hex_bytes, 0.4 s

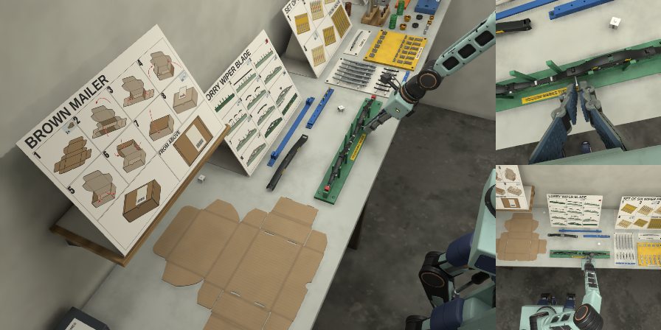R 337 1020 1098, -45 87 23, 45 0 89, 7. Base. Camera 1926, -5 73 68, 100 7 0

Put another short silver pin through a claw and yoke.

8307FF81C800800800FFF800800800
